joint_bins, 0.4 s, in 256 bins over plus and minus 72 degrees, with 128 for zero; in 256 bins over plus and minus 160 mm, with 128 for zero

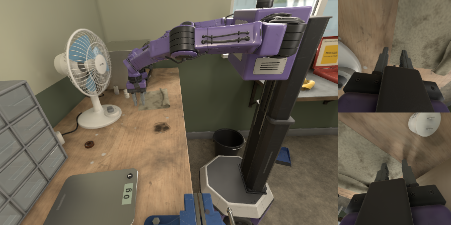R joints 89 6 62 44 -45 -84 -1, 639 -89 183, 0 0 -100, 86 -50 0, 35. L joints 92 6 61 53 -46 -81 -14, 612 60 182, 0 0 -100, -99 -17 0, 31. Torso joints 815. Base. Camera 340 810 592, 13 -84 -53, -99 -11 -5

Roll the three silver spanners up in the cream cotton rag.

125 127 129 124 127 128 126 96 126 127 128 125 128 129 126 83 128 128 128 128
